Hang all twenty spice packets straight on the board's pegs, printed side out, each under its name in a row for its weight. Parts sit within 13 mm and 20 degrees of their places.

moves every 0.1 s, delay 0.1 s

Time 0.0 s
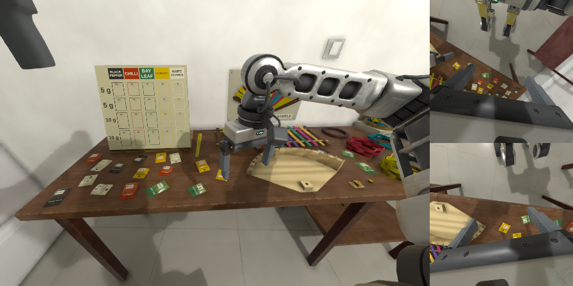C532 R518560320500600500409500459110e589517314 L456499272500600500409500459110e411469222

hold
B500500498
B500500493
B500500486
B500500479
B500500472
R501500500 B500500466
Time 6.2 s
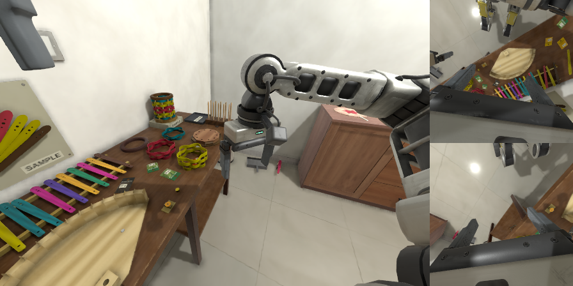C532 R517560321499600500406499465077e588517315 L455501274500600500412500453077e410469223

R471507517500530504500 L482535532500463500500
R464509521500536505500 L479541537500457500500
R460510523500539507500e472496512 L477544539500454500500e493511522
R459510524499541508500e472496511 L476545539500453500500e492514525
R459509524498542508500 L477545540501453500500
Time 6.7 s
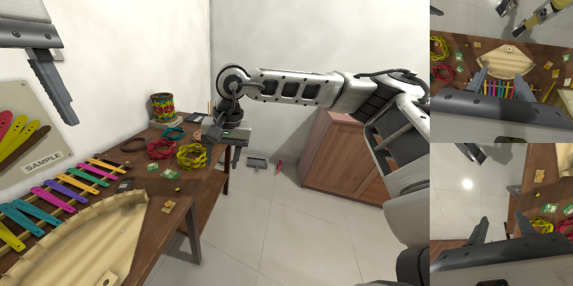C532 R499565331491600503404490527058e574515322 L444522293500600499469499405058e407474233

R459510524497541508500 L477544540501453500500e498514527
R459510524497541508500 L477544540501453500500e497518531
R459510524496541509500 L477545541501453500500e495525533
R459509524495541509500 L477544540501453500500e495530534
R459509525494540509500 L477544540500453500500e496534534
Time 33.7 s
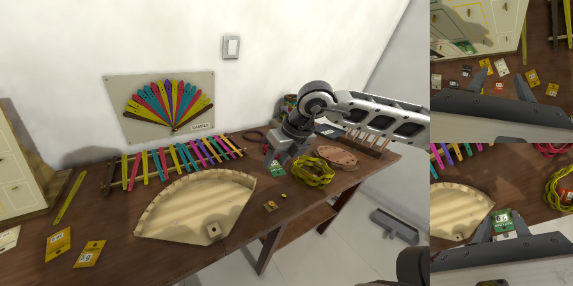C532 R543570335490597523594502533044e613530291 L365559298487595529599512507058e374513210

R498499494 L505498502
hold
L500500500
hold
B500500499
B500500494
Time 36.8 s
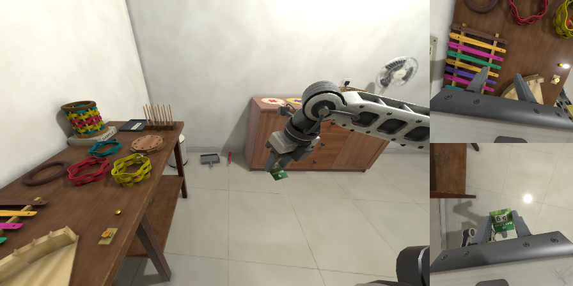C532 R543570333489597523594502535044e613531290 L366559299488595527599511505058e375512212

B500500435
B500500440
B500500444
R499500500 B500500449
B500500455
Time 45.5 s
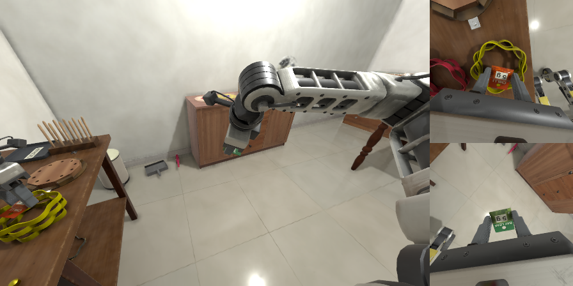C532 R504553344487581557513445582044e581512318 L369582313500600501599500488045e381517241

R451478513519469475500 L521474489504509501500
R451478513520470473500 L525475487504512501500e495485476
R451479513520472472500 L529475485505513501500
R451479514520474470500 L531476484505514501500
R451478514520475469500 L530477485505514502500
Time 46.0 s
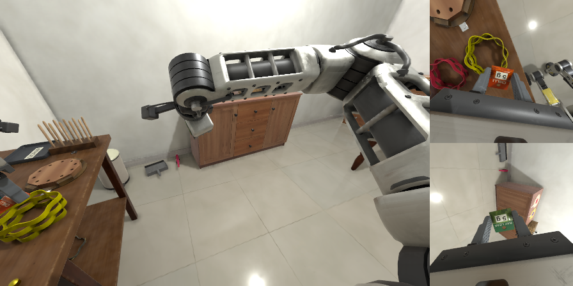C532 R477541351486563576440433545044e552500321 L383567306498599510595505469045e378510227

R453479513518477469500 L527480487504512502500
R458481512517481471500 L522483489503510502500
R466485510514486476500 L516488492503507501500
R478490507509491484500 L510493495502504500500
R489495504505495492500 L505496497500502500500
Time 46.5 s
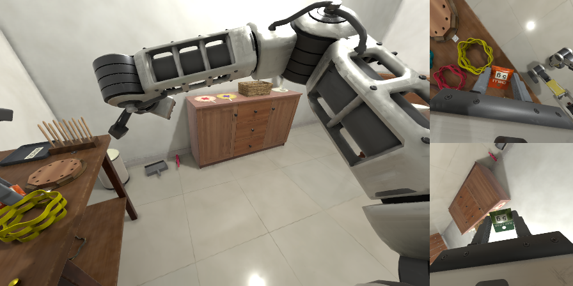C532 R454531358486545588405469500044e532494316 L395558300497598518587512452045e377508220

hold
hold
hold
hold
R500500500 B498500500
B490500500
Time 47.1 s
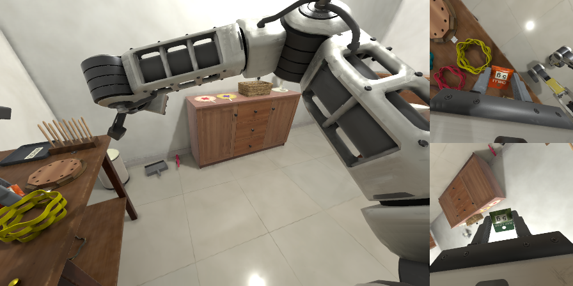C532 R452530358485543589404473497044e532494315 L395558299497598518586511451045e377508220

B479500500
B469500500
B460500500
B452500500
B445500500
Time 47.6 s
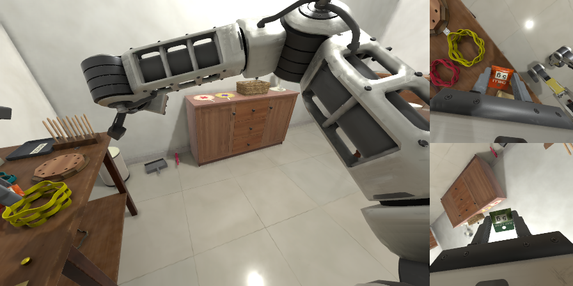C532 R452531358485543589404473497044e533494313 L395558299497598517586511451045e378508218

B439500500
B436500500
B435500500
B435500500
B437500500
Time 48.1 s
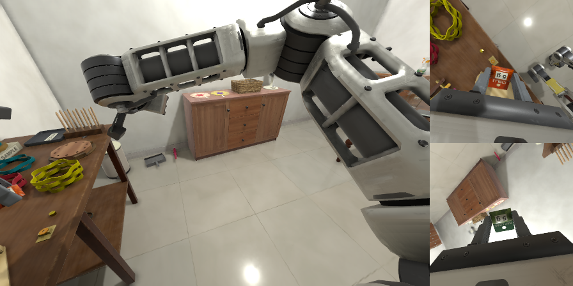C532 R452530358485543589404473497044e533494312 L395558299497598518586511451045e378508217

B441500500
B446500500
B453500500
B461500500
B470500500
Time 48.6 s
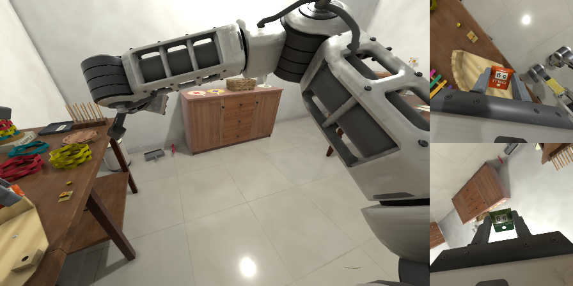C532 R452530358485543589404473497044e532494314 L395557299497598518586512451045e378508219

B480500500
B491500501
B499500502
B501500506
B500500513
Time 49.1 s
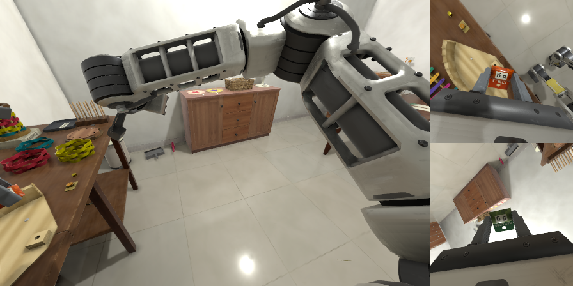C532 R452530358485543589404473497044e531494316 L395558299497598518586511451045e377508220

B500500519
B500500524
B499500530
R499500500 L500500499 B499500536
B500500541
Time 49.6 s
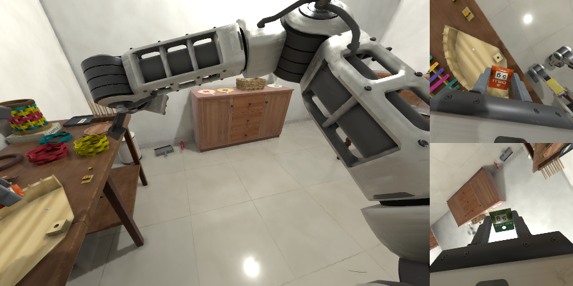C532 R452530358485543589404473497044e530494316 L395558299497598518586511451045e377508218

B500500546
B500500551
B500500556
R499500499 B500500560
L499500500 B500500564
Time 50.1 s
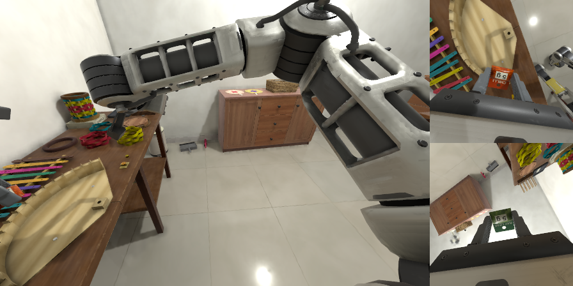C532 R452530358485543589404473497044e529494316 L395558299497598518586511451045e377508217

B500500567
L500500499 B500500571
B500500574
B500500577
B500500579
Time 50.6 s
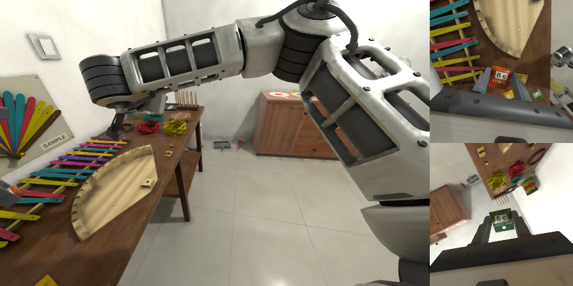C532 R452530358485543589404473497044e528494316 L395558299497598518586511451045e377508216

B500500580
B500500581
B500500583
B500500584
B500500584
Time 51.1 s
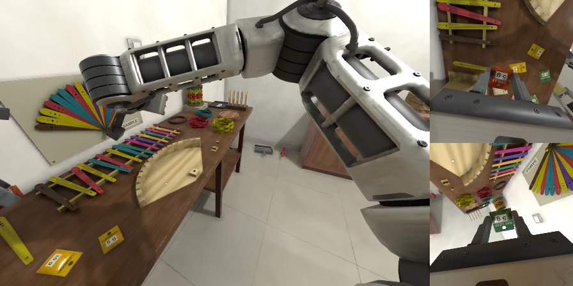C532 R452530358485543589404473497044e528494316 L395558299497598518586511451045e377508216

B500500583
B500500582
B500500581
B500500579
B500500577
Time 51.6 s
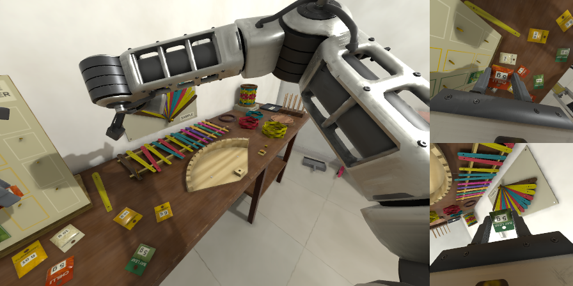C532 R452530358485543589404473497044e528494316 L395558299497598518586511451045e377508216

B500500575
B500500573
B500500569
B500500566
B500500562
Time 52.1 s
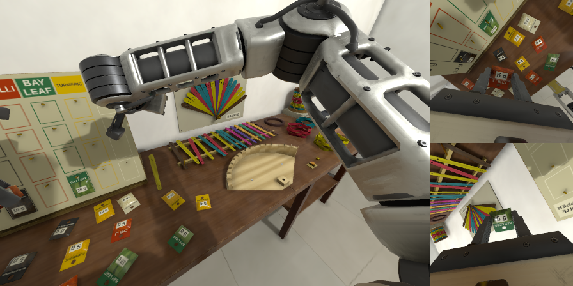C532 R452530358485543589404473497044e529494316 L395558299497598518586511451045e377508217

B500500557
B500500553
B500500548
L500500501 B500500543
R501500500 B500500538
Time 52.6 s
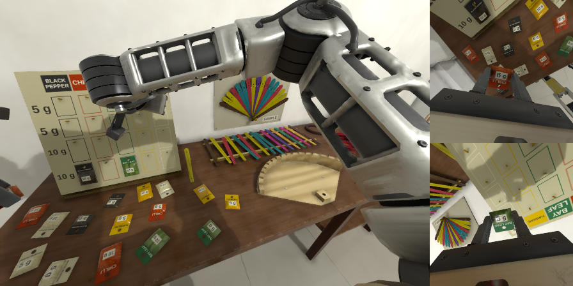C532 R452530358485543589404473497044e529494316 L395558299497598518586511451045e377508218

B500500533
B500500527
L501500500 B500500521
B500500515
R501500501 L501500501 B500500509
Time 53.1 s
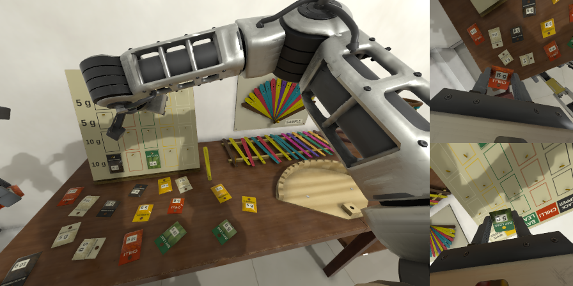C532 R452530358485543589404473497044e531494316 L395558299497598518586511451045e377508220

hold
hold
hold
hold
R496505503501499497500
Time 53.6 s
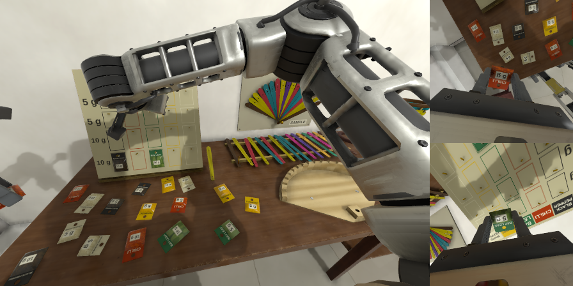C532 R452530358485543589404473497044e531494316 L396558299497598518586511451045e377508221

R491512507503497494500
R484522512506495490500
R480528516508494487500
R480529517507494487500
R483524516506496489500
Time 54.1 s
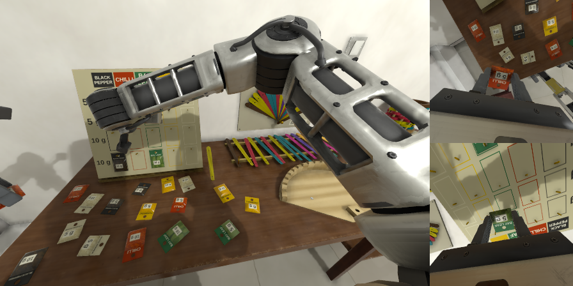C532 R444542365485537592401493487044e521501316 L396558299497598518586511451045e377508221

R490515512504497493500
R495507507502498497500
hold
hold
R500500500
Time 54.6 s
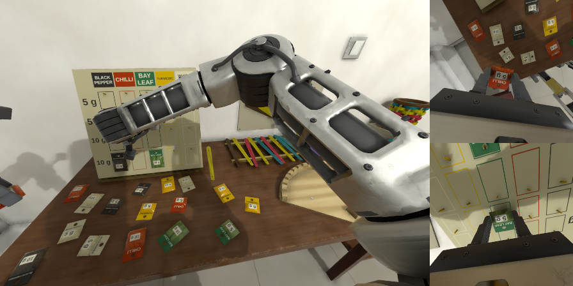C532 R441547369485534593401500484044e517504316 L396558299497598518586511451045e377508221

hold
R500500501
R500501505500501500500
R499503509
R498504511
R498505512
R499505510
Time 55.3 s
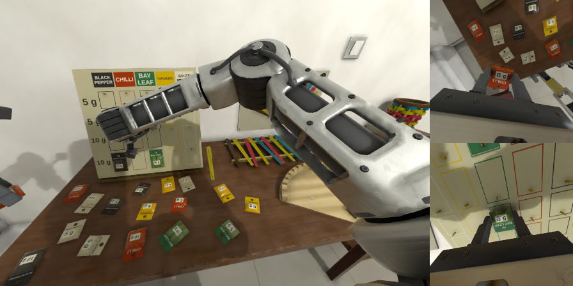C532 R440548373486534593401500485044e516506316 L396558299497598518586511451045e377508220

R499503507
hold
hold
hold
R500500500500500500513
hold
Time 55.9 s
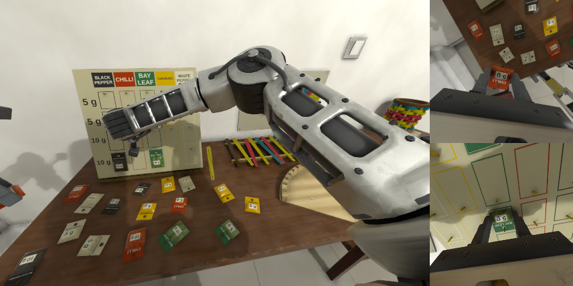C532 R440549376486534593401500485044e516507316 L396558299497598518586511451045e377508220

hold
hold
R500500498 L501499502501502501500
R501498494 L503499506503507502500
R503496487 L506498513505514504500
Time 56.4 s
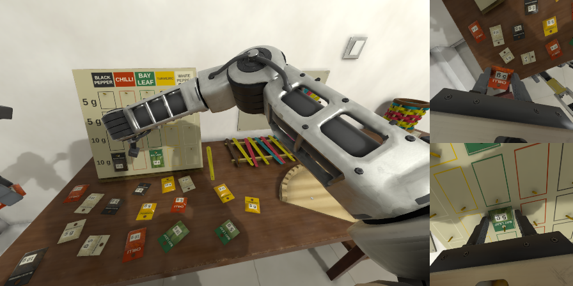C532 R440549374486534593401500485057e516507316 L396557301497598520584514447045e377508221

R505495479498501501500 L509496521508522507500
R508499471494502503500 L512495528511529511500
R512507465488503505500 L514494532513533514500
R516517461482506508500 L516494534513534516500e503498511
R520526458477509511500 L516493534513534518500e504497512
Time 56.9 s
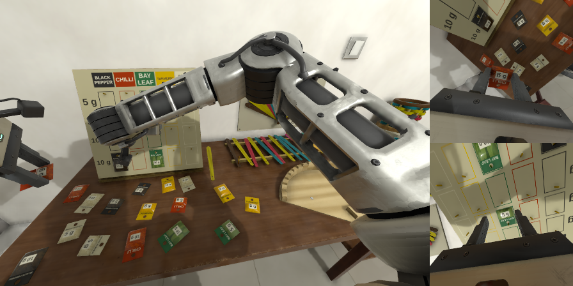C532 R446551358487548587401490491057e521503317 L403555316493590542539542418045e378508227

R522532456473511512500 L515493534513533521500e504498512
R523533456472513511500 L515494534513532523500e505498514
R523534455472515509500 L515494534512530524500
R523534455472516508500 L516493534512529526500
R523534455472517506500 L515494534512527528500
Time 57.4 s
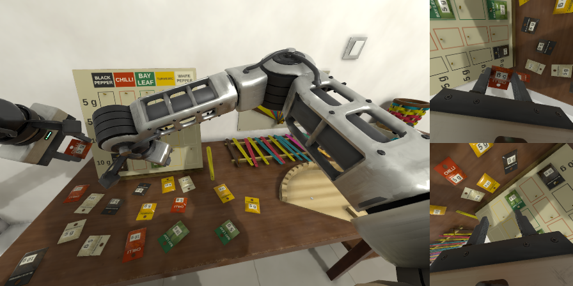C532 R458569333492583555407474525057e531510323 L412551335489573568465561429045e382507235

R523534455472518505500 L515494534511525530500
R522534455473519503500 L515493534511523531500
R522533455474519501500 L515493534511522533500
R519531460477517500500 L515494534510520533500
R516527470482513499500e510520504 L514494533510517532500e518497524
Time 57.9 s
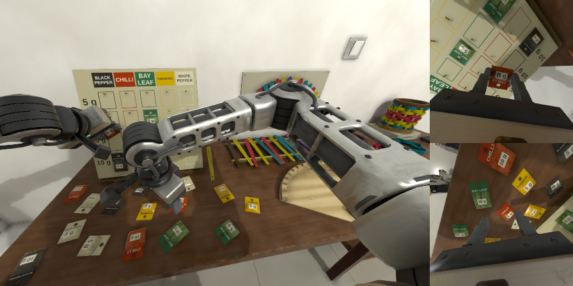C532 R470587309498599512424491564057e538524328 L420548354486549586411532468045e389506248

R510521480488508499500 L512496530509513528500
R505513490494504499500 L508497524506509522500
R502507497 L504500517504505514500
L501500511502502506500
R500501500500500500500 L500501505
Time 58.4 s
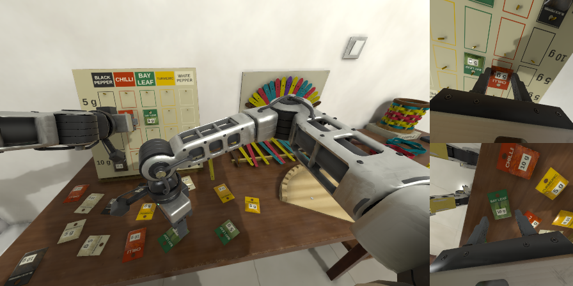C532 R473593303500600500429500571057e540528328 L424547366485534593401500484045e396507257

L500501501500500500500
hold
hold
R499507500 L499501504
R499514500 L498502508
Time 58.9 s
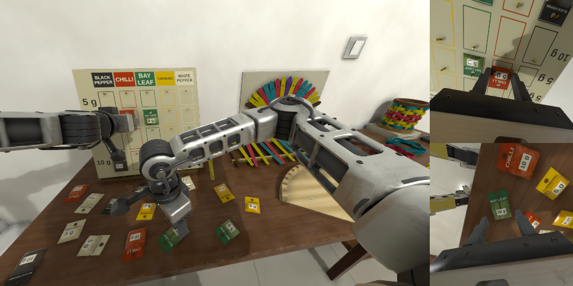C532 R473594303500600500429500571057e539529328 L424547367485534593401500484045e396507258

R500517500 L497504511499500500500
R500515500 L498504512
R500511500 L499504510
R500507500 L499504506
R500504500 L499502503
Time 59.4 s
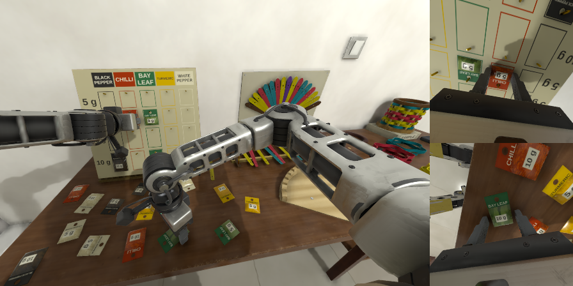C532 R473601303500600500429500571057e539533328 L423549372485535592401500484045e398509261

R500501500
hold
hold
R500500500500500500484 L500500500500500500513
hold
hold
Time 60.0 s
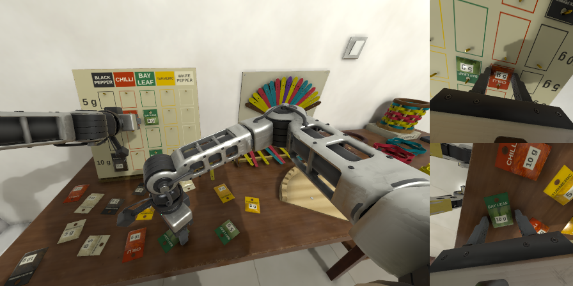C532 R472602303500600500429500571044e539533328 L423549373485535592401500484058e398509261

hold
L500499498
L501497494
R500498500 L502496487
R500494500 L502495480499500499500
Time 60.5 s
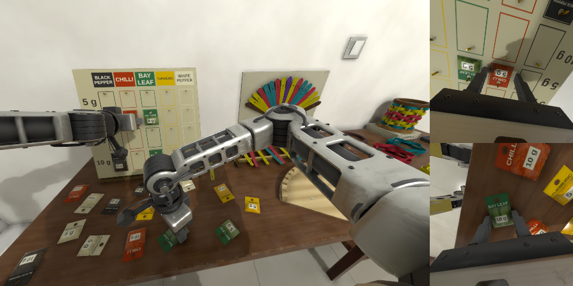C532 R473602303500600500429500571044e539533328 L424548370485535592401500484058e397508259

R499487501500501500500 L500499472495500498500
R498480503501503501500 L496507466490499497500
R496477509505510502500 L491517461485499496500
R492477517510518503500 L486526458479498494500
R486478524514527505500 L482531456476498493500e488493477
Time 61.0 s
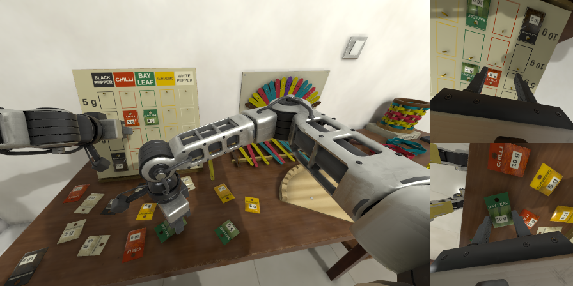C532 R470591307498600508441492580044e539527328 L420554350487556582402503482058e391501247

R483480531518534508500 L482533456475498493500e487500479
R481482534519537512500 L482534455474497493500e489503483
R481483535519537516500 L483534455473497493500e491505487
R482482535519536519500 L483534455474497493500e490509489
R482482535519535522500 L482534455474497494500e488518491
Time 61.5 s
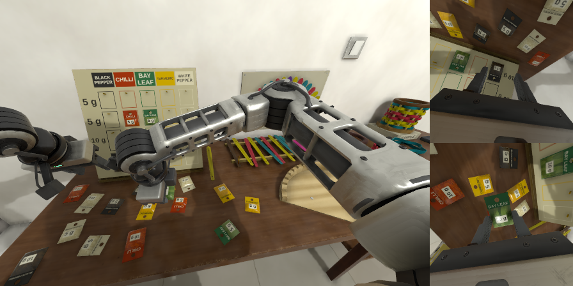C532 R461581326492589545509455589044e531520326 L410573326493589546403505475058e384503238

R481482535518533525500 L482534455474496495500e490519495
R481482535517531527500 L482533457475496495500
R481482534517529530500 L485531462478497496500
R482483534517527533500 L488527471483498497500e494518500
R482483534516524534500 L493519482489498498500e495516500
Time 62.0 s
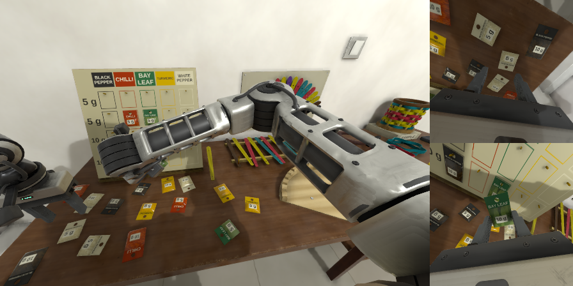C532 R450571345487562577578458547044e525522324 L402590304500600505405501468058e380513236

R482483534515521535500 L497512492495499500500
R484486532514516532500e490508497 L499506498
R487491527511511525500e489497495
R491494520507506517500e490492495
R496498512503503508500e495494497
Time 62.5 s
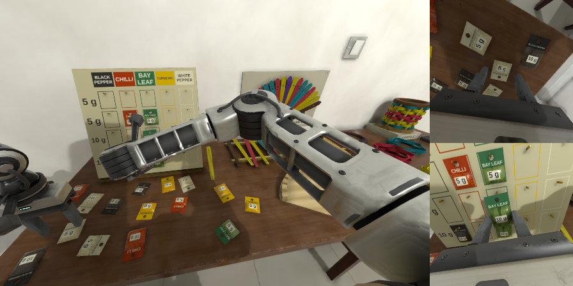C532 R442564361485536592599498517044e519523322 L401593302500600500406500467058e380515237

R499500506501501503500e498498499
Re501498500
hold
R500500500
hold
R499501502 L500504500
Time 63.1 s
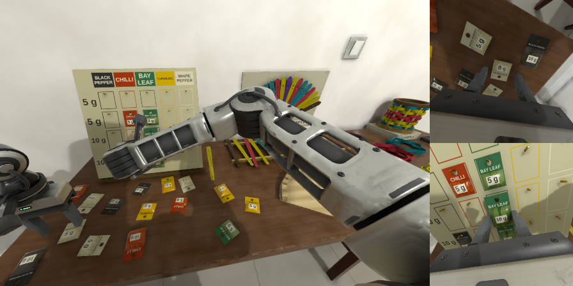C532 R442564363485534593599500516044e518523322 L401593302500600500406500467058e379515237

R499503505499500499500 L499512499
R498504509 L499517499499500500500
R498505512 L500517500
R498505512 L500513500
R499504509 L500509499
